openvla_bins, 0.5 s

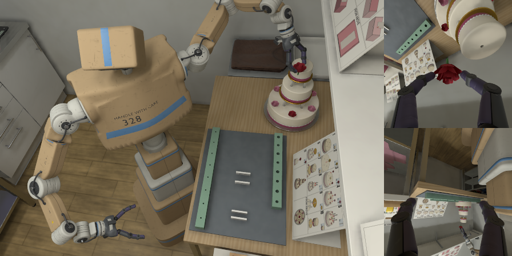R -244 413 1288, 86 -2 52, -37 -73 58, 126, tips 0 -74 146, 0 74 147. L 467 -271 1263, 46 77 43, 70 -62 35, 50, tips 0 33 146, 0 -34 146. Base. Camera 1322, -11 -58 -81

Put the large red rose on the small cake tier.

128 128 128 128 128 128 255 128 128 128 128 128 128 157 80 154 126 115 110 73 128 128 128 128 128 128 128 128 128
